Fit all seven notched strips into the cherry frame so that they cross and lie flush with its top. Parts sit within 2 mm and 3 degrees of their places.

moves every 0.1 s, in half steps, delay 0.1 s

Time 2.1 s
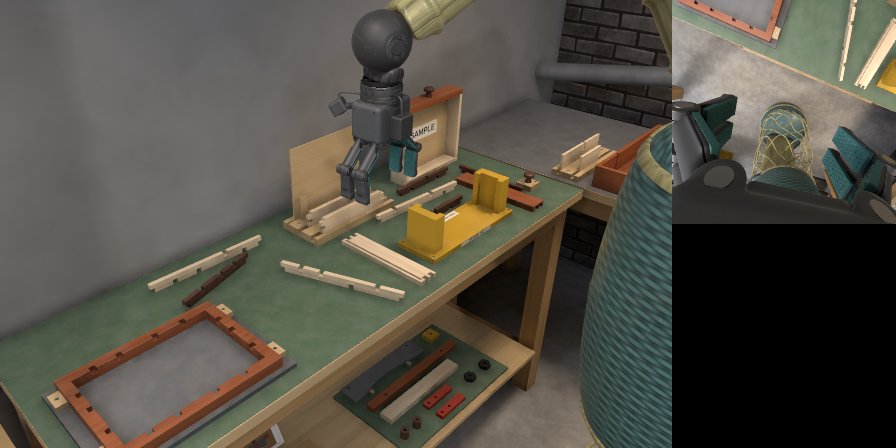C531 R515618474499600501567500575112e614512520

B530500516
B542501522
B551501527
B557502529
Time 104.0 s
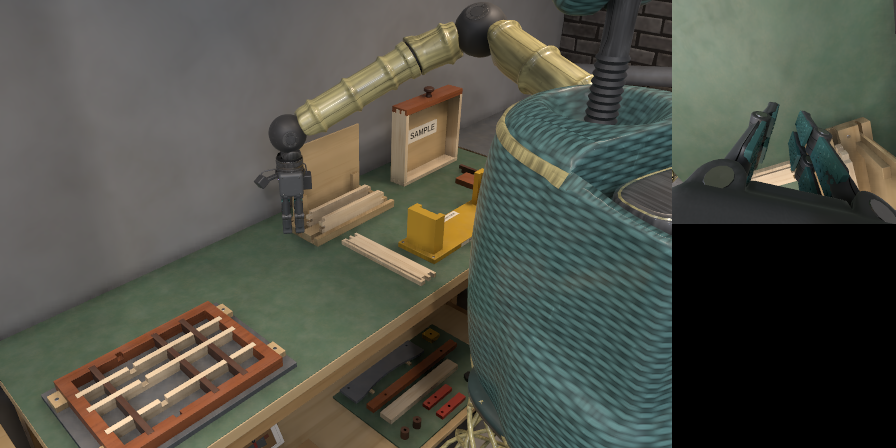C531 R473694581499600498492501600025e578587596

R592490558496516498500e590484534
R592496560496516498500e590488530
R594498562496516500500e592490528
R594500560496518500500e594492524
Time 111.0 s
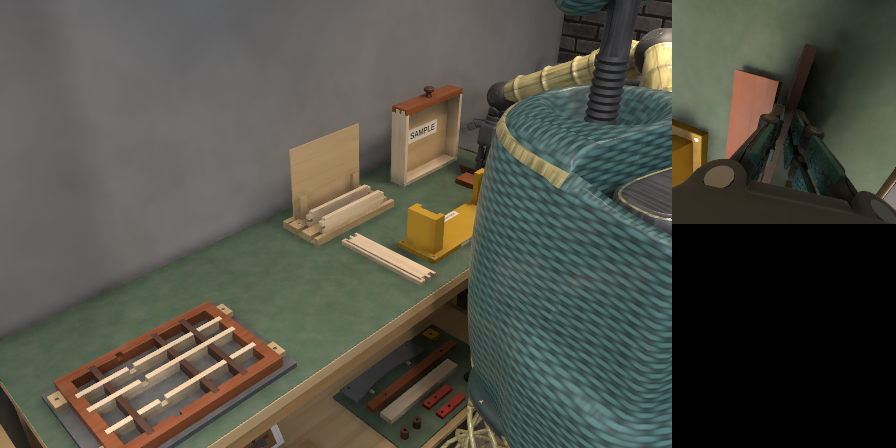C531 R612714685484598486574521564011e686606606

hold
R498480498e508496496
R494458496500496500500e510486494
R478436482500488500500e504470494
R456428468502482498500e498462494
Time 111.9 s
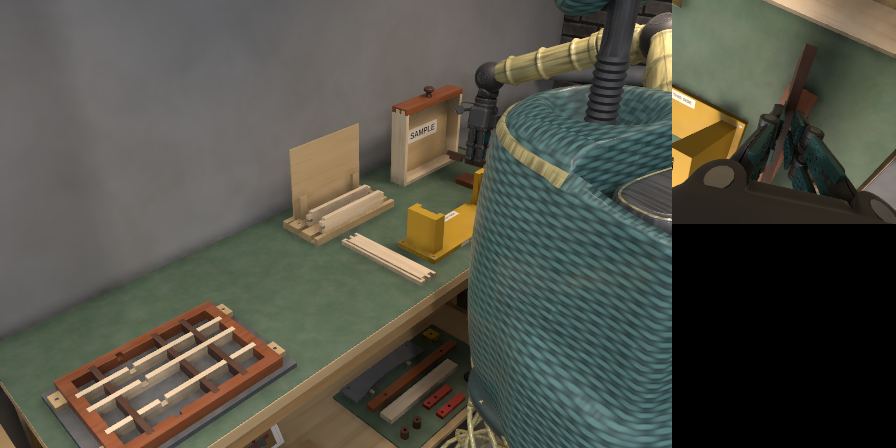C531 R600695675488598486560519578011e686596604

R428442444502468498500
R424444442502466500500
R420454442502464500500e460472506
R418470440502464498500e452480510
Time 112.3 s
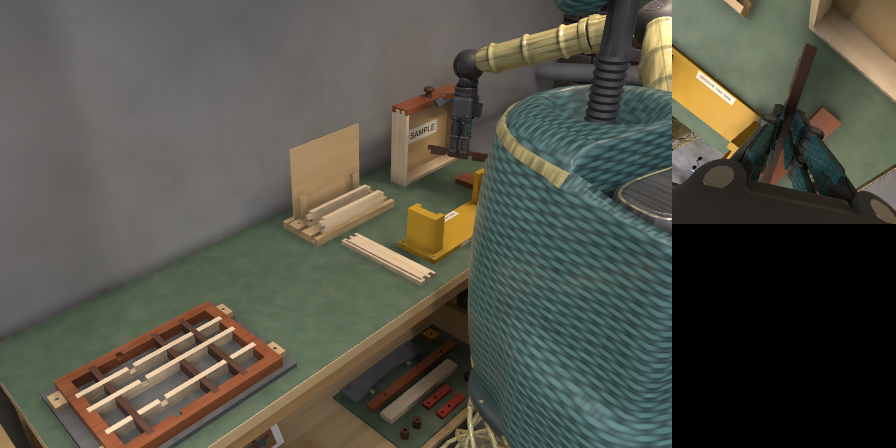C531 R584683663493599485539517590011e680588604

R418486438502464498500e452486510
R416494438502464500500
R418500436502464500500
R418500436502462500500e442492510
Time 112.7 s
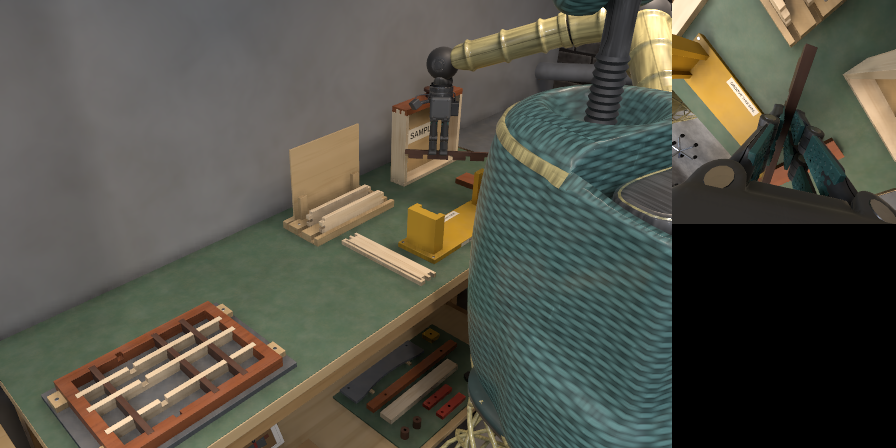C531 R567679650498599486514514598011e669584607

R418502438502462502500e440500512
R418504438502464502500e436498510
R418506438502464502500e432496508
R416508436502464500500e428500508
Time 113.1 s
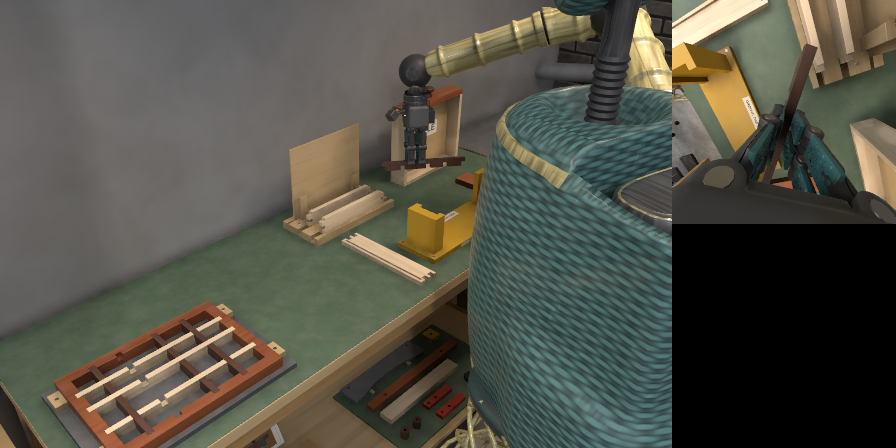C531 R549680636502599488486512598011e655583609

R416508436502462500500e426500506
R418506436502462502500e426498502
R420508438502464502500e428502500
R420508438502464502500e426506500
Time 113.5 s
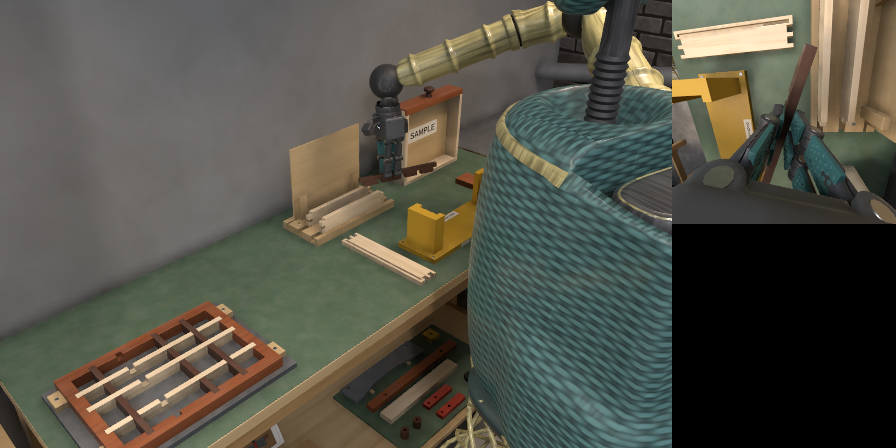C531 R531682623505599490459511590011e639582610

R416508438502464502500e424508498
R416506438502464504500e422506494
R418506436502462504500e422508492
R420506436502462504500e422510490
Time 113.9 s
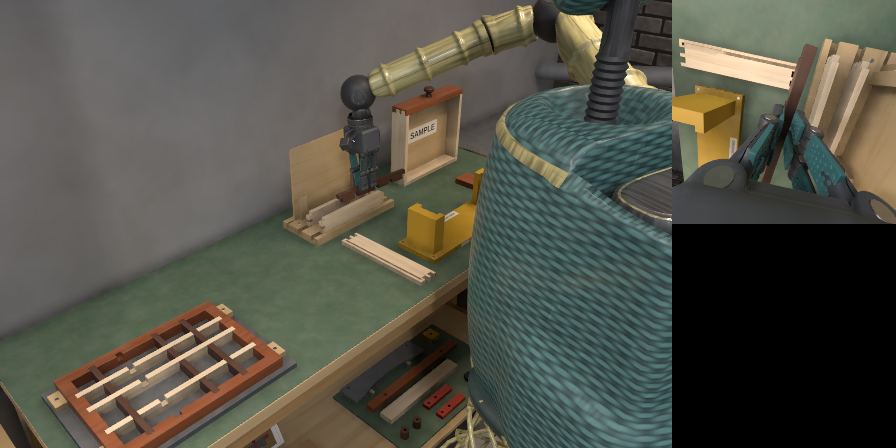C531 R513683609506600494436509576011e622584609

R418508436502464504500e418510486
R416508438502464504500e420512484
R416508438502464504500e420516482
R418508438502464504500e422518480
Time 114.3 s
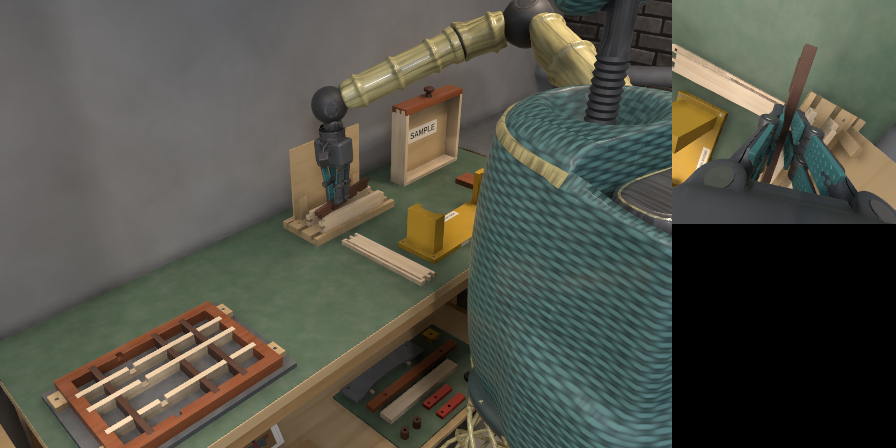C531 R496685596505600497417506555011e604586606

R420506438502462504500e422516476
R420506436502462504500e422518474
R418508436500464504500e424520472
R418512438500464504500e422522468
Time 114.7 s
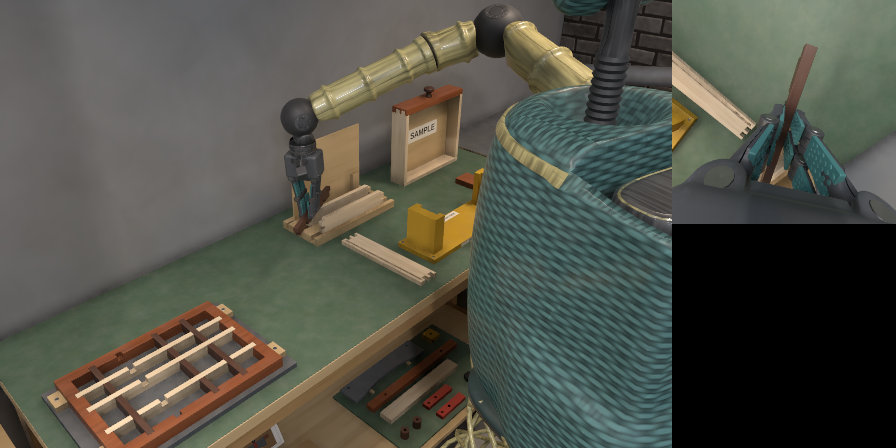C531 R478687582504600499405504530011e587590601

R418518440500464504500e424528466
R420528438500464504500e424536464
R428538442500466504500e430542466
R436540450502470504500e440540468
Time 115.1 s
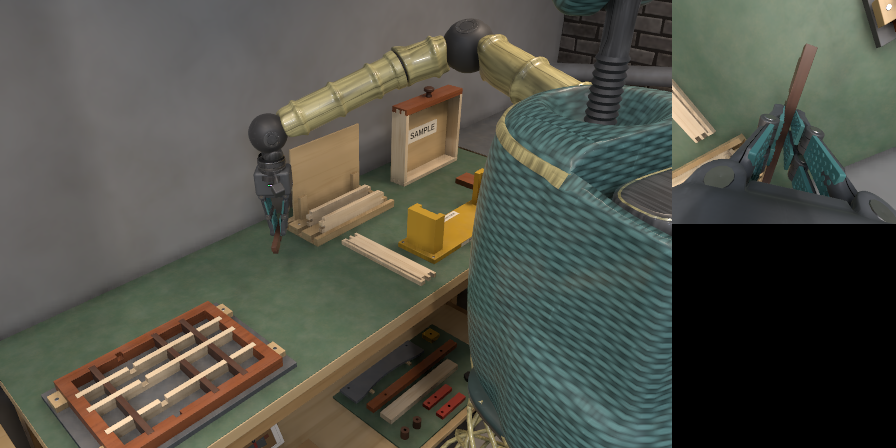C531 R460691569502600500400502503011e570596593

R446536460500476504500
R458528468500482504500
R472520478500488502500
R482512486500492502500
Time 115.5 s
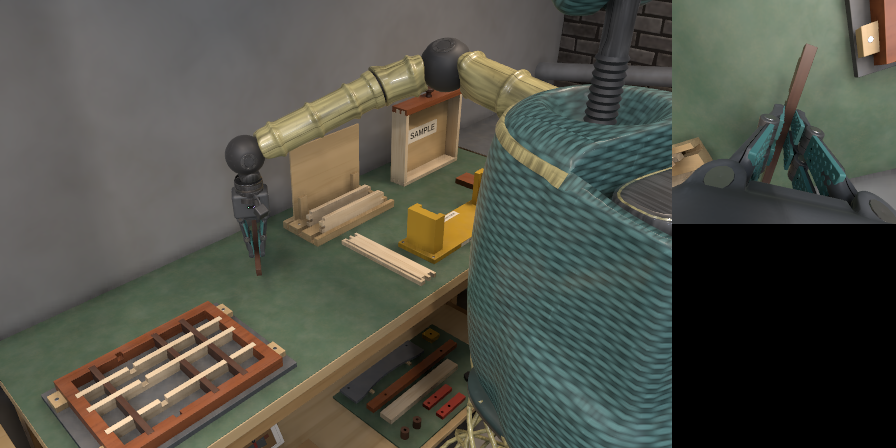C531 R448699560501600500401501484011e558604587

R492506492
hold
hold
hold
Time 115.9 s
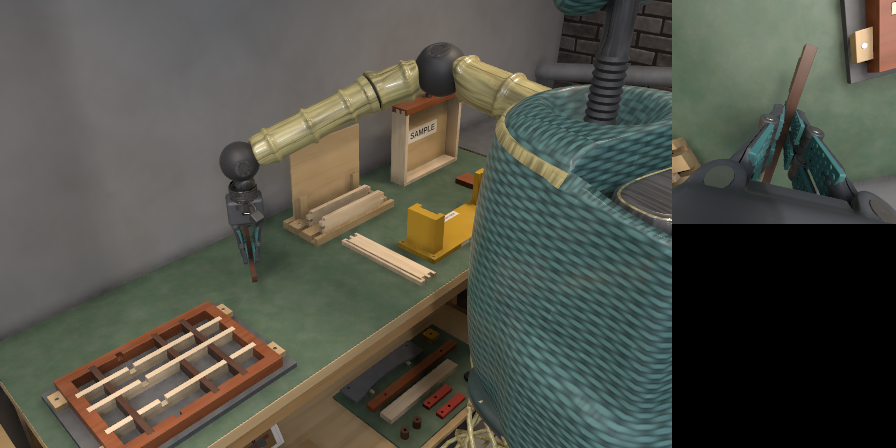C531 R446700558500600500402500480011e556605585

hold
R500500502
hold
R502500502
hold
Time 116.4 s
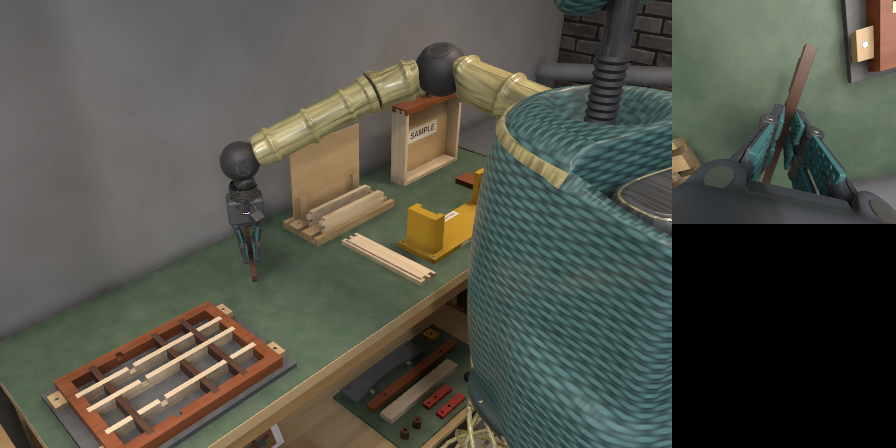C531 R446700558500600500402500480011e556605585

hold
R500500500
R498500500 B500500503
B500500512
B500500527
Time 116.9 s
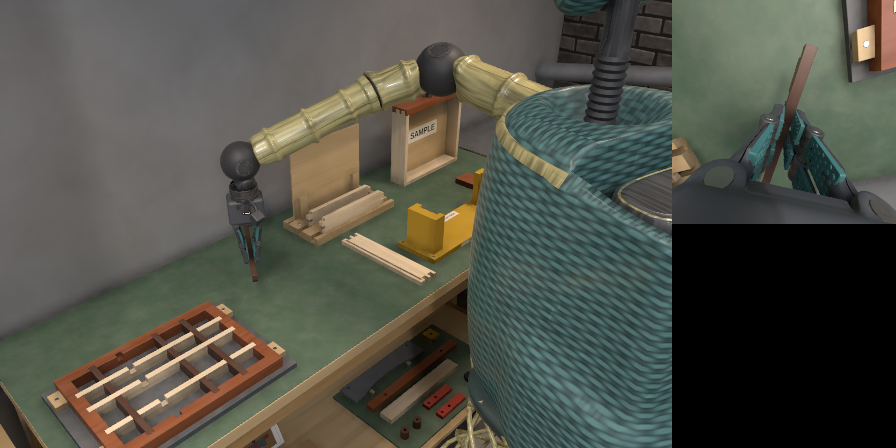C531 R446701558500600500402500480011e556605585

R498500496502498500500 B500500541
B500500553
R498500496 B500500562
B500500569
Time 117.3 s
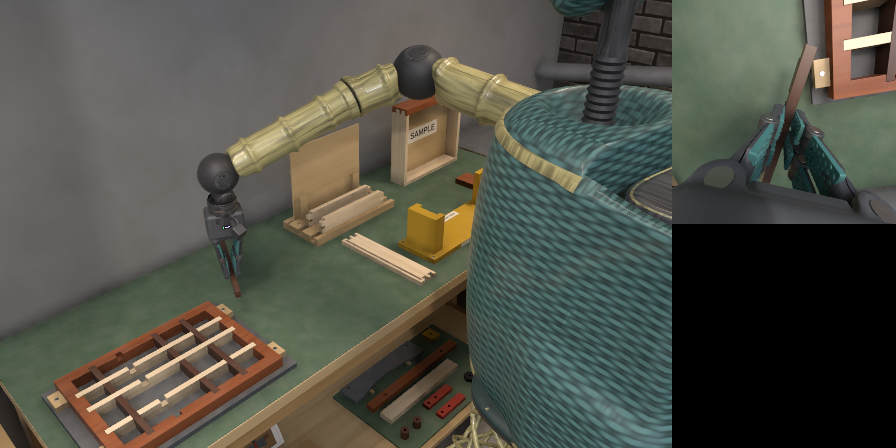C531 R434701540500600500405500468011e540605580

R500498498 B500500573
R500498498 B500500575
B500500573
B500500567
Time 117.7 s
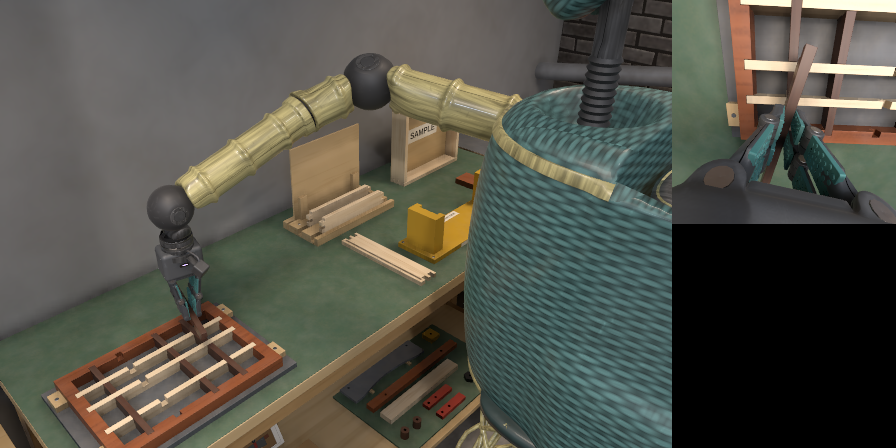C531 R417700503500600501414500449011e513605564

B500500559
B500500549
R500500502 B500500536
B500500522
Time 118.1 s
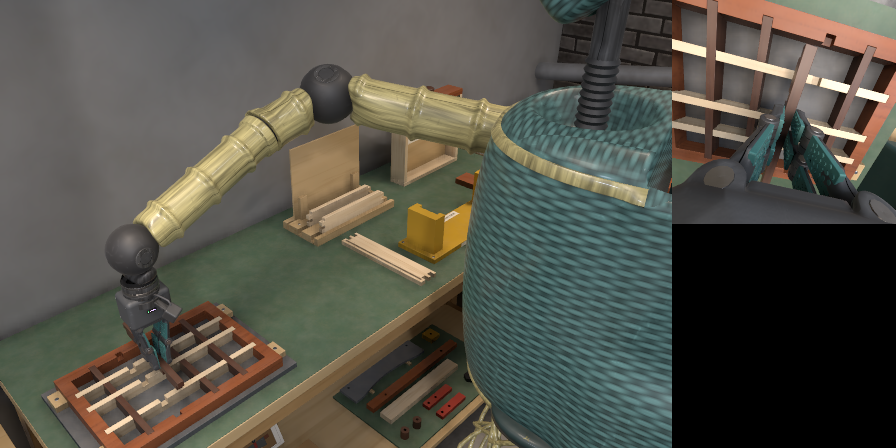C531 R410701469500600501425500434011e493605547

R502498504 B500500509
R502498506
hold
hold
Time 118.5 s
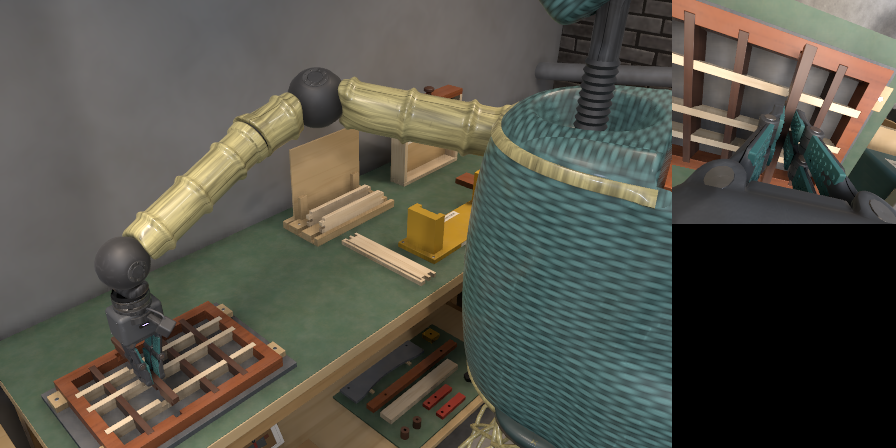C531 R409700462499600501427500431011e489605543

hold
hold
hold
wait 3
R500510498
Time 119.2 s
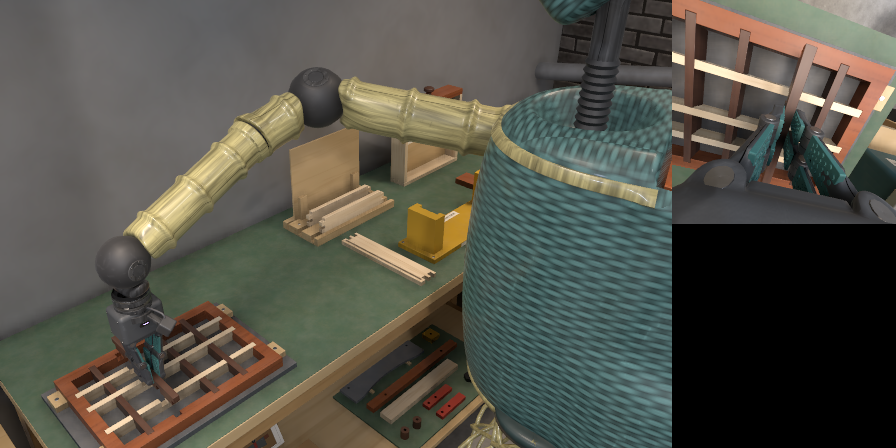C531 R409701463499600500427500431011e489605543

R498520496
R498520496
R498514500
R498508498500500502500
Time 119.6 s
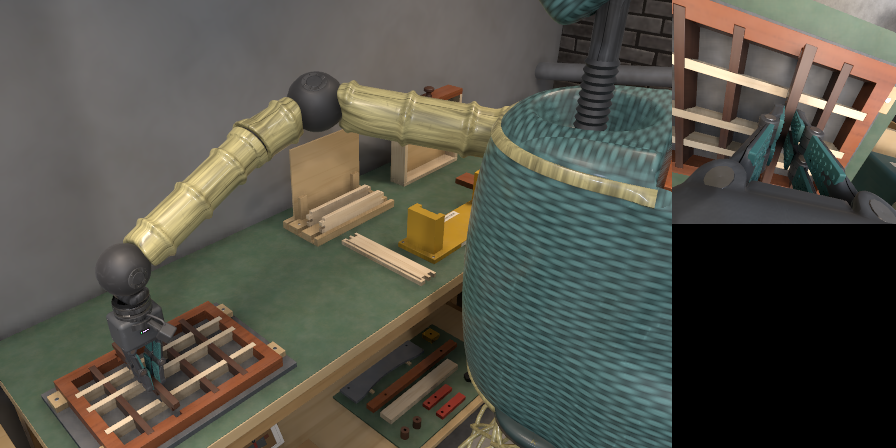C531 R409704462500600501427500431011e488606542

R500506496
R504504496
R506504496
R504506500
